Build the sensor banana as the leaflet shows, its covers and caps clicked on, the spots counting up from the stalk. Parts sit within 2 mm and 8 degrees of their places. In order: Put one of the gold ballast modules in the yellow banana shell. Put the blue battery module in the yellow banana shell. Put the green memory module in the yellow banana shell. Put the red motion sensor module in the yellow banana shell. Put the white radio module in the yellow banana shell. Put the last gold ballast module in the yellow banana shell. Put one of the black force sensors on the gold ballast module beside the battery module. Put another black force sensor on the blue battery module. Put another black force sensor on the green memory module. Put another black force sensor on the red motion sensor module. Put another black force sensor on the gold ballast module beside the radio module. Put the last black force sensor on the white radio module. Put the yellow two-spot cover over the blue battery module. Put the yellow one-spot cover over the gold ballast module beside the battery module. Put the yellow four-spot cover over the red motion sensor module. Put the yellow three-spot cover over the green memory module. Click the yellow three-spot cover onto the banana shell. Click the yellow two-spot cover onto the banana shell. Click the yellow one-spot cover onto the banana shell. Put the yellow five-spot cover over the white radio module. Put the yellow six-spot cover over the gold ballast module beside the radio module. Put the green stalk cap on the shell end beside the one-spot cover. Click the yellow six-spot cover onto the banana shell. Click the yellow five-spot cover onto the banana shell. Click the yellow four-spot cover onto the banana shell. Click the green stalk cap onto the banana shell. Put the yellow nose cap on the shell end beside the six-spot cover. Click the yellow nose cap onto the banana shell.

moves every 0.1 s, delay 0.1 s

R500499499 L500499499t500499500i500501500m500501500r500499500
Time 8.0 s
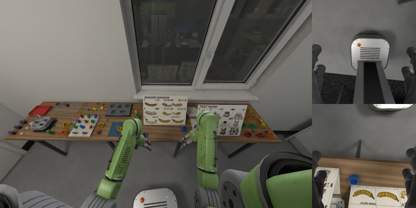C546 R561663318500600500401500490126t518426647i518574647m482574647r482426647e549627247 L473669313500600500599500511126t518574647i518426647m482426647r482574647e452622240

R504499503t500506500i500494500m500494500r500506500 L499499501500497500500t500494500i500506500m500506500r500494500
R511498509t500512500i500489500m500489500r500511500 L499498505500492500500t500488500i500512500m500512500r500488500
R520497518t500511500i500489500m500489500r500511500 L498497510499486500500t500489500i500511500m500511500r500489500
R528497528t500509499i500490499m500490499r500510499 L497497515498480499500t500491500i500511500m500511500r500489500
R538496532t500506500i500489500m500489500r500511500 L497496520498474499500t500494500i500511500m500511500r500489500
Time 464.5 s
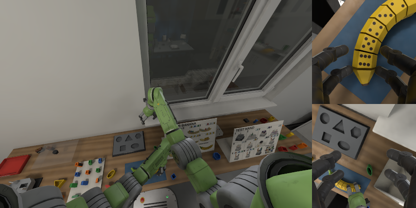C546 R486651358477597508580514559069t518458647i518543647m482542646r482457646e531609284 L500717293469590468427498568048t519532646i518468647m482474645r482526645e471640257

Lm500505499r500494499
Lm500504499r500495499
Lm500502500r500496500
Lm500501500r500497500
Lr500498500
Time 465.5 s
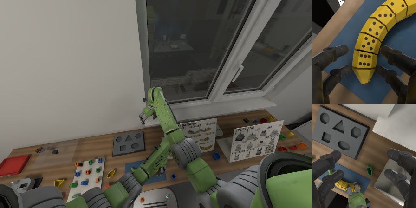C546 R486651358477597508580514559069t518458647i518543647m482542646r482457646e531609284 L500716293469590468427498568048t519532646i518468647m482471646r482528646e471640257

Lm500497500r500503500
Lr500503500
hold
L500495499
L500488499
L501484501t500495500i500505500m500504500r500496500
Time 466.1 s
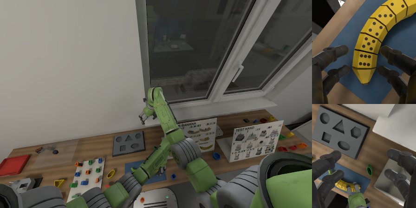C546 R486651358477597508580514559069t518458647i518543647m482542646r482457646e531609284 L500715293469590468427498568048t519532646i518468647m482468646r482531646e470640256

L503485505
L503491505t500495500i500505500m500504500
L502496502t500495500i500505500m500504500r500496500
Lt500496500i500505500m500504500r500496500
Lt500495500i500505500m500504500r500496500
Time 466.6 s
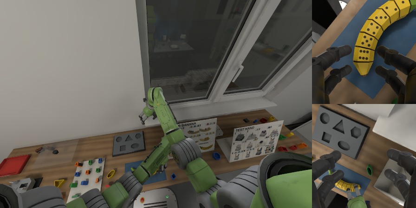C546 R486651358477597508580514559069t518458647i518543647m482542646r482457646e531609284 L502710295469590468426499568034t519525646i518475647m482474646r482526646e471639258

Lt500496500i500505500m500504500r500496500
Lt500496500i500505500m500504500r500496500
Lt500496500i500505500m500504500r500496500
Lt500496500i500505500m500504500r500496500
Lt500496500i500505500m500504500r500496500
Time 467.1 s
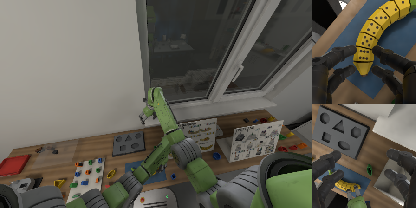C546 R486651358477597508580514559069t518458647i518543647m482542646r482457646e531609284 L502710295469590468427498568020t519518646i518482647m482479646r482520646e471639258

Lt500496500i500505500m500504500r500496500
Lt500496500i500505500m500504500r500496500
Lt500496500i500505500m500504500r500496500
Lt500496500i500505500m500504500r500496500
Lt500496500i500505500m500504500r500496500
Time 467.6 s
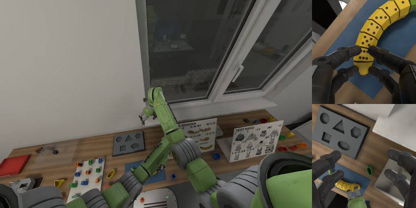C546 R486651358477597508580514559069t518458647i518543647m482542646r482457646e531609284 L502710295469590468427498568006t519512646i518489647m482485646r482514646e471639258

L500501499t500496500i500505500m500504500r500496500
L500505499t500496500i500504500m500504500r500496500
L500508499t500496500m500504500r500496500
L500508499t500496500m500504500r500496500
L500508499m500504500r500496500
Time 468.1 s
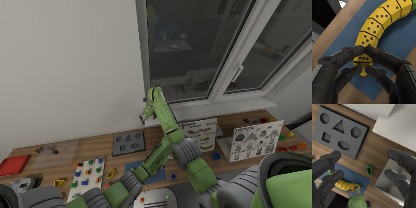C546 R486651358477597508580514559069t518458647i518543647m482542646r482457646e531609284 L502712295469590468427499568000t519507647i518493647m482491646r482509646e472639258

L499509498i500503499m500503501r500496501
L498509498t500497499i500505498m500501500r500499500
Lt500495498i500508497m500503499r500497499
L495505495r500497499
L495499495
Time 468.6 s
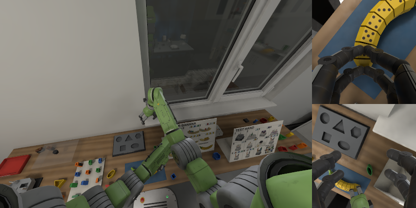C546 R486651358477597508580514559069t518458647i518543647m482542646r482457646e531609285 L503714296470590469426498568000t519506647i518494648m482494645r482506645e472639259

L495492495
L497484497m500503499r500497499
L499481498t500498498i500504497m500500499r500500499
L500485499t500510500i500491500m500489501r500511501
L500491499t500521500i500477500m500477501r500522501
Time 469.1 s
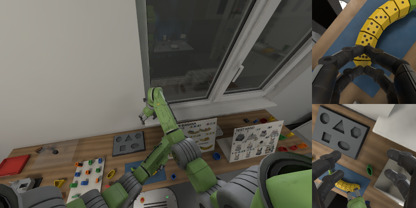C546 R486651358477597508580514559069t518458647i518543647m482542646r482457646e531609284 L502708295469590469427498568000t519506647i518493647m482493646r482507646e471639257

L500496499t500525500i500474500m500475501r500525501
Lt500518499m500483500r500517500
Lt500508499i500491499
hold
L496496499501500499500t500503500i500496500m500496500r500504500
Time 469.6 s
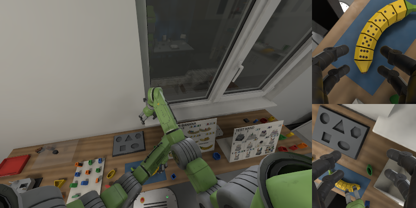C546 R486651358477597508580514559069t518458647i518543647m482542646r482457646e531609284 L502706295469590468427499568049t519533646i518468647m482467647r482533647e471638257

L491491499502501497500t500509500i500491500m500491500r500509500
L483486500504503495500t500514500i500486500m500486500r500514500
L475482500506504494500i500488500m500488500r500512500
L468479501507505493500
L462477502507506492500
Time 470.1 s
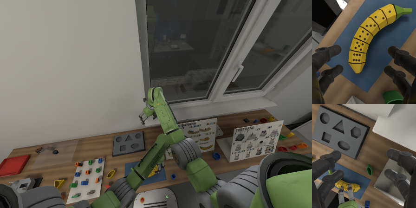C546 R486651358477597508580514559069t518458647i518543647m482542646r482457646e531609284 L493699295476594477430500571077t519546646i518454647m482454647r482546647e460639247

L458477504508507491500t500501500
L456478505508507491500
L456479506507507491500
L456480506507507492500
L459482506507506493500
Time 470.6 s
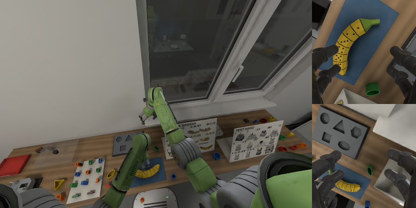C546 R486651358477597508580514559069t518458647i518543647m482542646r482457646e531609284 L471687299492599493439501579079t519548646i518452647m482452647r482548647e450639231

L465485505505505493500
L473489504504504495500
L480492504503503497500
L488495502502502498500
hold
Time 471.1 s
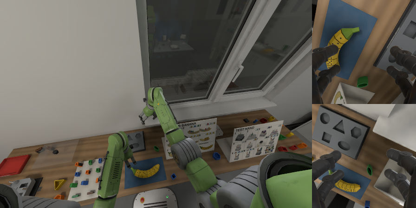C546 R486651358477597508580514559069t518458647i518543647m482542646r482457646e531609284 L455681302503600501446501584080t519548646i518452647m482452647r482548647e451637227

hold
L501499499500500501500
hold
L500500499
hold
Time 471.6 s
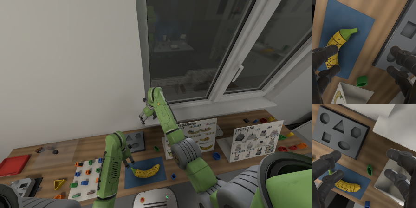C546 R486651358477597508580514559069t518458647i518543647m482542646r482457646e531609284 L455680302503600502446500584080t519548646i518452647m482452647r482548647e451637226

hold
hold
hold
hold
hold
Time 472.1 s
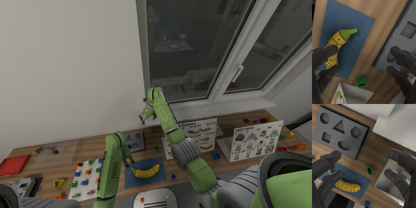C546 R486651358477597508580514559069t518458647i518543647m482542646r482457646e531609284 L455681302503600502446500584080t519548646i518452647m482452647r482548647e451637226

hold
hold
hold
hold
hold
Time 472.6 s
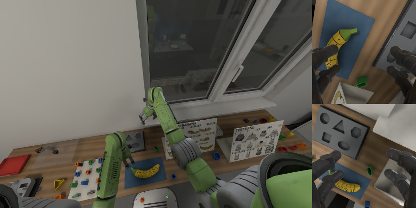C546 R486651358477597508580514559069t518458647i518543647m482542646r482457646e531609284 L455680302503600502446500584080t519548646i518452647m482452647r482548647e451637226

done
